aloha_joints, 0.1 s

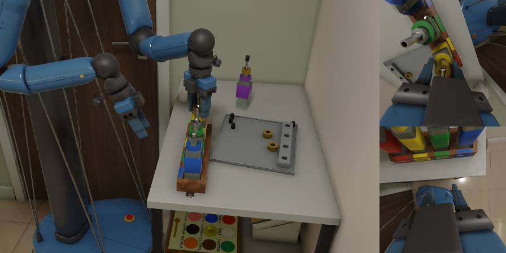R joints -21 -33 135 -1 -76 2, 311 -131 129, 40 14 -91, 32 -95 0, 45. L joints -32 16 99 0 -114 -86, 450 -18 162, 0 0 -100, -88 47 0, 45. Torso joints 825. Base. Camera 771 -1067 807, -26 80 -54, 94 33 2
[-0.561, 0.271, 1.720, 0.004, -1.993, -1.493, 0.48, -0.366, -0.579, 2.349, -0.017, -1.331, 0.038, 0.48, 0.825, 0.000, 0.000, 0.000]

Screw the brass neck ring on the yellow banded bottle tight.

[-0.561, 0.271, 1.721, 0.004, -1.991, -1.030, 0.48, -0.366, -0.580, 2.349, -0.017, -1.330, 0.038, 0.48, 0.825, 0.000, 0.000, 0.000]
